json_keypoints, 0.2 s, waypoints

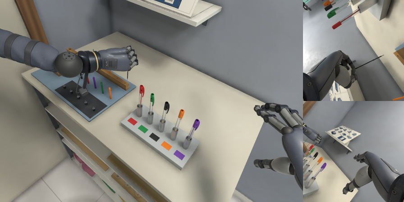R 537 -257 240, 54 48 -68, 51 46 73, 96, tips 15 -12 123, 21 106 124, 4 106 125, -13 107 122, -28 104 102. L 635 208 181, 93 33 -19, -33 94 0, 0, tips 18 -39 106, 19 -52 108, 7 -43 70, -10 -40 62, -21 -39 56. Base. Camera 214 -182 553, 58 38 -72, 61 -79 8
{"right": {"points": [471.7, -315.1, 322.1, 507.4, -283.4, 197.7, 566.7, -230.6, 282.2], "thumb": [15.0, -12.1, 123.1], "index": [21.1, 105.7, 124.2], "middle": [4.0, 106.4, 125.3], "ring": [-12.5, 106.7, 121.6], "little": [-28.2, 104.4, 102.2]}, "left": {"points": [524.0, 169.2, 203.2, 631.8, 217.8, 180.5, 638.4, 199.0, 180.6], "thumb": [17.5, -38.7, 106.4], "index": [19.1, -51.6, 108.1], "middle": [6.7, -43.4, 70.4], "ring": [-9.9, -40.4, 62.3], "little": [-21.4, -39.5, 56.0]}, "base": [0.0, 0.0, 0.000]}

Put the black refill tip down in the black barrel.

{"right": {"points": [471.4, -315.4, 321.8, 507.4, -283.7, 197.5, 566.5, -230.9, 282.2], "thumb": [14.9, -12.0, 123.1], "index": [21.1, 105.6, 124.3], "middle": [3.9, 106.3, 125.3], "ring": [-12.6, 106.7, 121.6], "little": [-28.2, 104.3, 102.2]}, "left": {"points": [505.1, 144.9, 233.7, 617.1, 183.3, 211.6, 622.0, 163.9, 211.6], "thumb": [17.6, -40.9, 105.5], "index": [19.0, -49.5, 106.7], "middle": [6.6, -43.4, 70.2], "ring": [-10.0, -40.4, 62.2], "little": [-21.0, -39.4, 56.3]}, "base": [0.1, 0.0, 0.000]}
